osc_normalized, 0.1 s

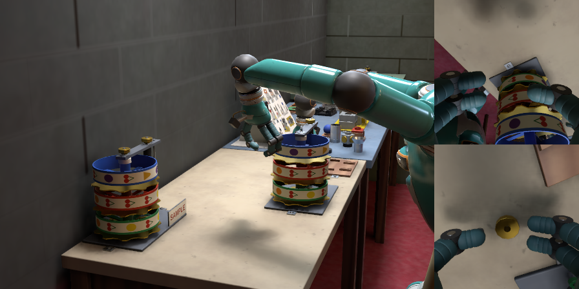R 505 -158 31, 0 0 -100, -93 35 0, 41, tips 0 -30 129, 12 28 131, -12 28 131. L 506 329 204, -14 -22 -96, 84 -55 0, 41, tips 0 29 130, 12 -28 131, -12 -28 131. Base. Camera 82 1750 597, 35 -90 -24, -93 -36 -1

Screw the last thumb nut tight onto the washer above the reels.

[0.005, 0.018, -0.058, 0.000, 0.000, 0.000, 0.35, 0.000, 0.000, 0.000, 0.000, 0.000, 0.000, 0.000, 0.000, 0.000, 0.000, 0.000, 0.000, 0.000, 0.000, 0.000, 0.35, 0.000, 0.000, 0.000, 0.000, 0.000, 0.000, 0.000, 0.000, 0.000, 0.000, 0.000, 0.000]
